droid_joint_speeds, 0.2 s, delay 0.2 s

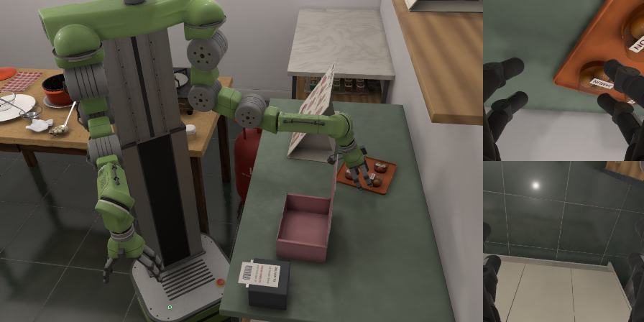R joints 9 -26 86 46 45 -128 -24, 481 -266 129, 5 -2 -100, 50 87 1, 126, tips 19 -74 146, 18 74 147, -18 74 146, -18 -74 147. L joints 46 -8 68 33 18 -79 -57, 453 610 71, 25 36 -90, -82 57 0, 72, tips 19 44 147, 18 -44 146, -18 -44 147, -18 44 147. Torso joints 775. Base. Camera 1316 -349 1098, -70 37 -61, 49 87 -4

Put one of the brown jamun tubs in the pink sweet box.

[0.00, -0.02, 0.01, 0.01, 0.00, 0.00, 0.00, 0.00, 0.000, 0.000, 0.000, 0.000, 0.000, 0.000, 0.000, 0.000, 0.000, 0.000, 0.000, 0.000, 0.12, -0.27, 0.24, 0.09, -0.16, -0.21, 0.67, 0.43, 0.000, 0.000, 0.000, 0.000, 0.000, 0.000, 0.000, 0.000, 0.000, 0.000, 0.000, 0.000, 0.000, 0.000, 0.000, 0.00]
